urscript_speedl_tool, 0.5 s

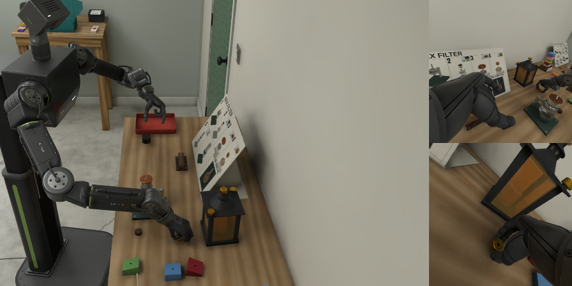R -48 1084 996, 0 100 0, 100 0 1, 23, tips 12 22 104, 20 57 105, 5 57 105, -8 34 56, -18 33 50. L -183 844 1391, -6 71 -70, -100 0 8, 37, tips 12 -5 105, 13 -73 106, 6 -37 62, -8 -33 55, -18 -32 50. Base. Camera 1096, 4 56 83, 100 -7 0

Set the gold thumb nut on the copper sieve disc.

speedl(in_tool([0.000, 0.000, 0.000, 0.00, 0.00, 0.00]), a=5) # right
rq_move(191) # right
set_thumb([0.000, 0.004, 0.000]) # right
set_index([0.000, -0.006, 0.000]) # right
set_middle([0.000, -0.010, 0.000]) # right
set_ring([0.000, 0.000, 0.000]) # right
set_little([0.000, 0.000, 0.000]) # right
speedl(in_tool([0.000, 0.000, 0.000, 0.00, 0.00, 0.00]), a=5) # left
rq_move(137) # left
set_thumb([0.000, 0.000, 0.000]) # left
set_index([0.000, 0.000, 0.000]) # left
set_middle([0.000, 0.000, 0.000]) # left
set_ring([0.000, 0.000, 0.000]) # left
set_little([0.000, 0.000, 0.000]) # left
set_base([0.000, 0.000, 0.000])
